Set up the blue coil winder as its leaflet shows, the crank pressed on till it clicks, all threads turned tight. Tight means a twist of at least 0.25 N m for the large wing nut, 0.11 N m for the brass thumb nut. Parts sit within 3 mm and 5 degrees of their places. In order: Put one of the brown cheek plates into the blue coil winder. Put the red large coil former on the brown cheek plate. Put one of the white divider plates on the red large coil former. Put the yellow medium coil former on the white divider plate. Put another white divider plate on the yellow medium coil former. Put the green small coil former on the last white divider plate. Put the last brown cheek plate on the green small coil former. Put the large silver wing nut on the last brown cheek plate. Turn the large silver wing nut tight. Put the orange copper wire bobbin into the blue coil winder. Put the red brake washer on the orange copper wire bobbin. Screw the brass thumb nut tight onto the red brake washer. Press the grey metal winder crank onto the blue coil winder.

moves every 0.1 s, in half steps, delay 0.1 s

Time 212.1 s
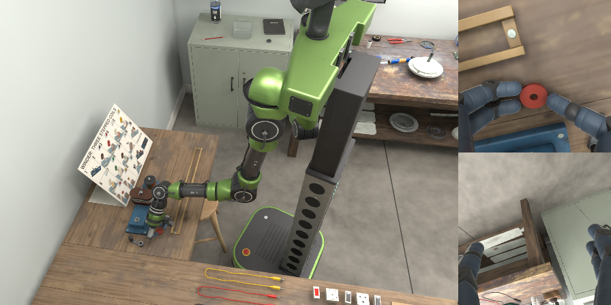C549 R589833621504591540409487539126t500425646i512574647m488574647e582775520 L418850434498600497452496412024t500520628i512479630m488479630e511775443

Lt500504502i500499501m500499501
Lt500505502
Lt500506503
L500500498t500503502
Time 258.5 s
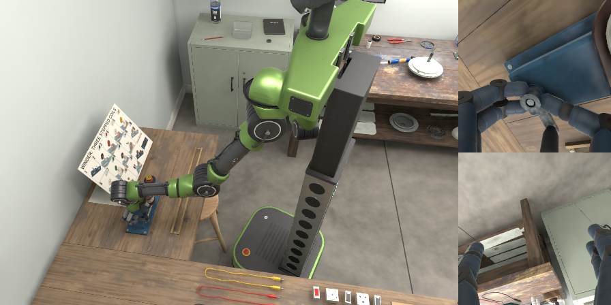C549 R589833621504592540409487539126t500425646i512574647m488574647e582775520 L394836442486597482566523572011t500514626i512485630m488486630e476763441

L500492500
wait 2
L500496500t500489494i500510495m500510495
L500498500t500496498i500504498m500503498
Lt500501500i500499500m500499500
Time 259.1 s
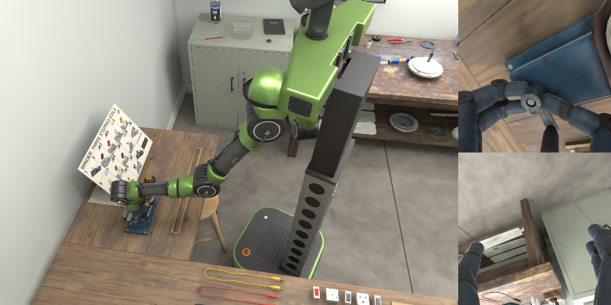C549 R589833621504591540409487539126t500425646i512574647m488574647e582775520 L394836442486597482566523572011t500514627i512485631m488486631e476763441

Lt500502500i500498500m500498500
Lt500503500i500496500m500497500
L500496500t500503500m500497500
L502490500m500497500
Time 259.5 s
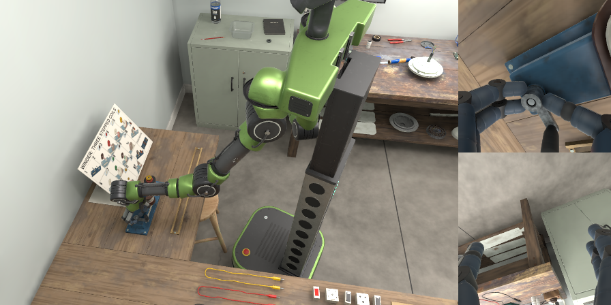C549 R589833621504591540409487539126t500425646i512574647m488574647e582775520 L394836442486597482566523572018t500518627i512482631m488483631e476762440

L502482500
L504470500
L506460498500498502500t500500501i500499500m500498500
L522450493503492512500t500501502
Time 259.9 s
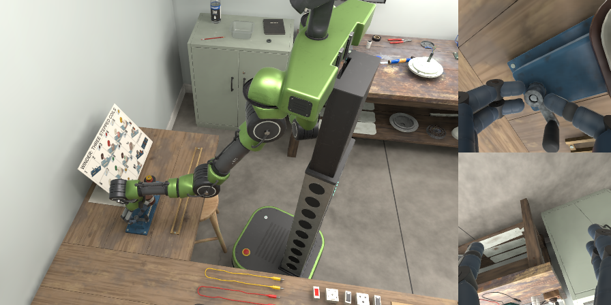C549 R589833621504591540409487539126t500425646i512574647m488574647e582775520 L394832442485597482565523572021t500519627i512481631m488481631e477763440

L541446485505482522500t500502502
L569438475510470529500
L588430466514458529500
L604424461518448529500
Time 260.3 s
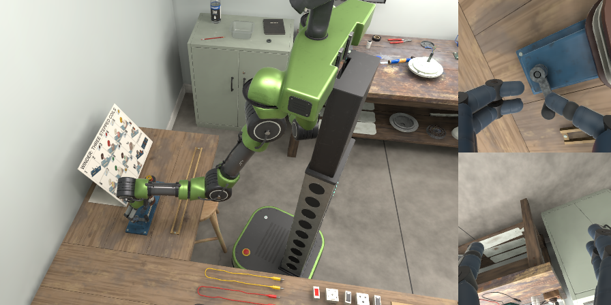C549 R589833621504591540409487539126t500425646i512574647m488574647e582775520 L402823439475595484552527581023t500521629i512480631m488480631e493771439

L612422459522444527500
L616422458524442527500
L615420456526442526500
L613420457526444526500
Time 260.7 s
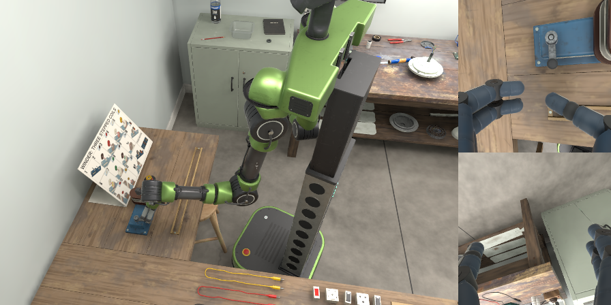C549 R589833621504591540409487539126t500425646i512574647m488574647e582775520 L421810431465593487517520596024t500521629i512480631m488480631e516776439

L612422459528446524500
L602428461527450516500
L592436466525454508500
L574448471520462505500
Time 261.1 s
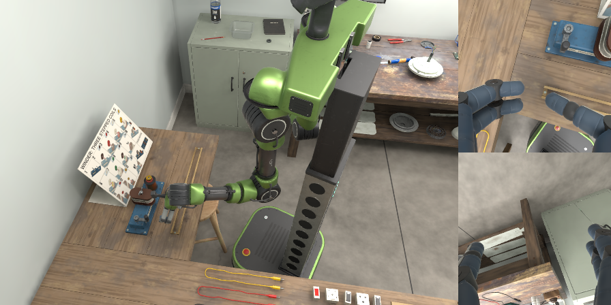C549 R589833621504591540409487539126t500425646i512574647m488574647e582775520 L435800426460591490493508599024t500521629i512480631m488480631e534776445

L559460476516470501500
L537474484512480501500
hold
hold
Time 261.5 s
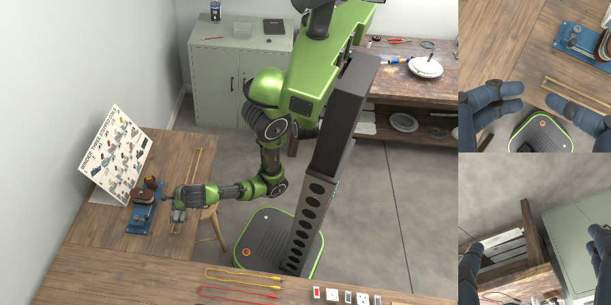C549 R589833621504591540409487539126t500425646i512574647m488574647e582775520 L442794423460591491479500598024t500521629i512480631m488480631e539775448

hold
hold
L502500500
hold
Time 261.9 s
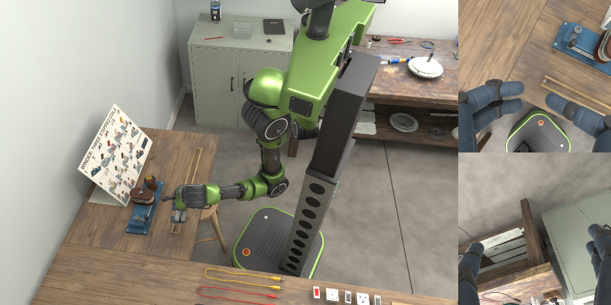C549 R589833621504591540409487539126t500425646i512574647m488574647e582775520 L442794423460591491479500598024t500521629i512480631m488480631e539775449

hold
hold
hold
hold
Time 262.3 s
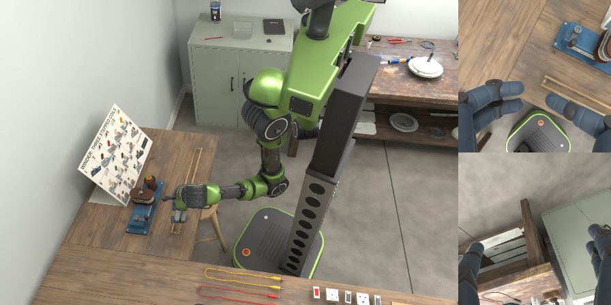C549 R589833621504591540409487539126t500425646i512574647m488574647e582775520 L442794423460591491479500598024t500521629i512480631m488480631e539775449

done
